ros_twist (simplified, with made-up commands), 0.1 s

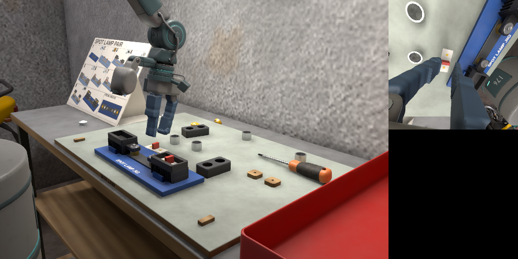R 474 -75 68, -22 -1 -98, -97 -5 22, 26. Base. Camera -69 -811 362, 65 70 -30, 73 -68 0

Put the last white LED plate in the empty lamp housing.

twist: {linear: {x: 0.004, y: 0.005, z: -0.024}, angular: {x: 0.00, y: 0.00, z: 0.00}}
gripper: {position: 0.026}
cmd_vel: {linear: {x: 0.000, y: 0.000}, angular: {z: 0.00}}
